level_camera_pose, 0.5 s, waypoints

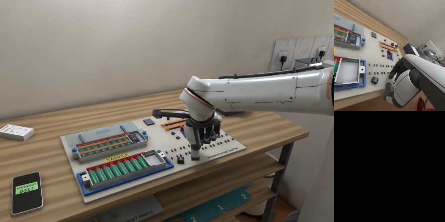R 115 499 699, 10 99 -1, 13 0 99, 4, tips 24 48 154, 25 86 156, 9 62 105, -14 57 94, -30 56 85. Base. Camera 1360, 2 45 89, 100 -4 0
R529625425510599499513500599004t500500500i500500500m500500500r500500500l500500500 B500500500

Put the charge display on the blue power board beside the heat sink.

R521625423500600499515501599005t500501500i500499500
